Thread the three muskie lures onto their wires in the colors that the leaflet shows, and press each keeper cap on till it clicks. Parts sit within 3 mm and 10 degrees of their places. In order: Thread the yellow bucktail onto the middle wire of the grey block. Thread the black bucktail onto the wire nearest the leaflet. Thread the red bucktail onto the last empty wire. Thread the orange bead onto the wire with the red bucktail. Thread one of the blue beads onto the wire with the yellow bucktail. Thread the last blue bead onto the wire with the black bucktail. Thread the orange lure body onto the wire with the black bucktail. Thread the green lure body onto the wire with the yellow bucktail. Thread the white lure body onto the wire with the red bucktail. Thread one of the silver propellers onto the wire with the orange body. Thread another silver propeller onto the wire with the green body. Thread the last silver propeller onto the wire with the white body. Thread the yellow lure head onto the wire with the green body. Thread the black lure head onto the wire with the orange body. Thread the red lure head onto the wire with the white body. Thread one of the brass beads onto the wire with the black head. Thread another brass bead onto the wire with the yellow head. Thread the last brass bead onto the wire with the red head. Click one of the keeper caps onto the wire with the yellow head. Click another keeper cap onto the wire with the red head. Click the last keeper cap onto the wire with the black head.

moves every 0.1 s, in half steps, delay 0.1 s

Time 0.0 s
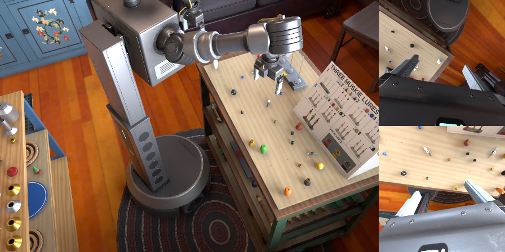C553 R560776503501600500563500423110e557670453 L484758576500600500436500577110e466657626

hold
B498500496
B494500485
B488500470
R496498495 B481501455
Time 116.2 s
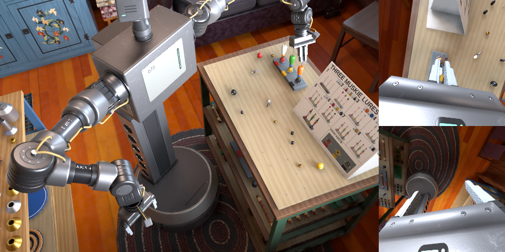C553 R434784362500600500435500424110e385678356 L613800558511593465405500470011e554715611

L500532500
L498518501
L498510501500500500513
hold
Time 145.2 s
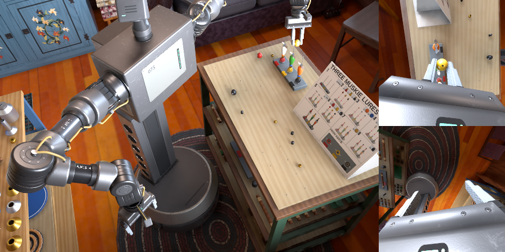C553 R434784362500600500435500424110e385678356 L606783577499591459400501503026e547707616

L499532509
L501516502
L500506500
hold
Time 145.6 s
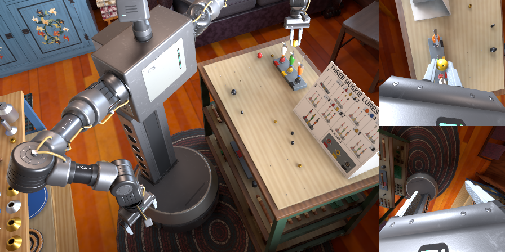C553 R434784362500600500435500424110e385678356 L606788578498591459400500504026e548708615

hold
hold
hold
hold
L499502498
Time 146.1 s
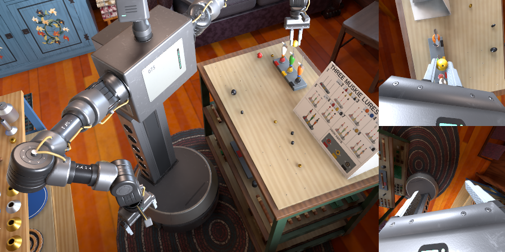C553 R434784362500600500435500424110e385678356 L606788578498591459400500504026e548708615

L499508498
L500512500501500498500
L500512500
hold
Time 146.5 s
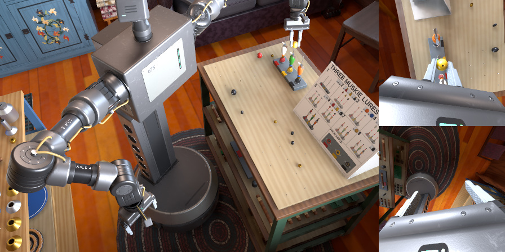C553 R434784362500600500435500424110e385678356 L606790578499591459400501504026e548708616

hold
hold
L500510500
L500524500
L500540500
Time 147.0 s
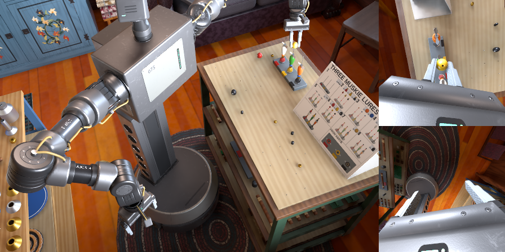C553 R434784362500600500435500424110e385678356 L606792578499591460400501504026e548708615

L501548502
L500540500
L500526500
L500514500
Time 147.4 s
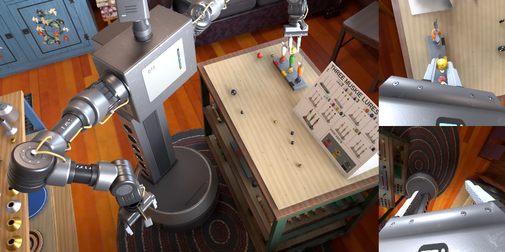C553 R434784362500600500435500424110e385678356 L606800578499591459400501504026e550710614

L500506500500500500515
L500502500
hold
hold
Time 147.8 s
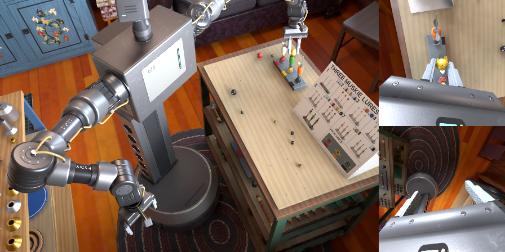C553 R434784362500600500435500424110e385678356 L606801578499591459400501504041e550711614

hold
hold
L498494501
L499486498
L499476490
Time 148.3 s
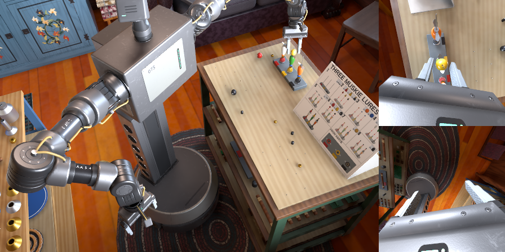C553 R434784362500600500435500424110e385678356 L606800578499591459400501504041e550710614

L495468478
L478464455
L455468434500502500496
L426484435500506500500
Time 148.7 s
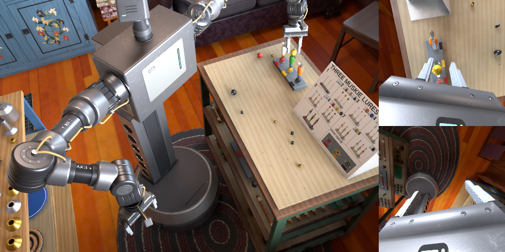C553 R434784362500600500435500424110e385678356 L602794570499591460400501505041e547707616

L407500449498508501500
L398516460499508502500e460480527
L397526463499508502500
L400534461498508501500
